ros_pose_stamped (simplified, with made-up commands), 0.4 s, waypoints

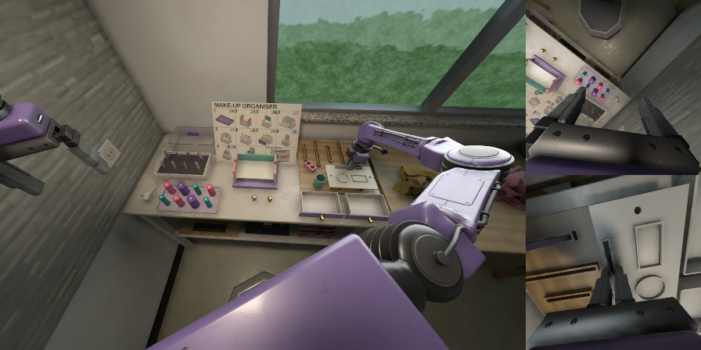R 406 -636 68, 0 0 -100, -87 49 0, 12. L 438 207 469, 0 0 -100, 0 100 0, 94. Base. Head -26 54. Camera 116 -33 730, 52 -25 -81, -43 -90 0
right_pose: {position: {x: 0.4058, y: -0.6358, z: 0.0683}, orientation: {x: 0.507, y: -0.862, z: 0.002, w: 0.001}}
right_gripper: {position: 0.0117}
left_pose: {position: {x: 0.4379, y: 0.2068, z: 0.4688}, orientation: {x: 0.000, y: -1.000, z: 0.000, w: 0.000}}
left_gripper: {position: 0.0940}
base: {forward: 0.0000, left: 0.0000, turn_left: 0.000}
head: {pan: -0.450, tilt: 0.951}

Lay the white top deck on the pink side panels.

right_pose: {position: {x: 0.4646, y: -0.5343, z: 0.1429}, orientation: {x: 0.507, y: -0.862, z: 0.001, w: 0.001}}
right_gripper: {position: 0.0000}
left_pose: {position: {x: 0.4375, y: 0.2075, z: 0.4689}, orientation: {x: 0.000, y: -1.000, z: 0.000, w: 0.000}}
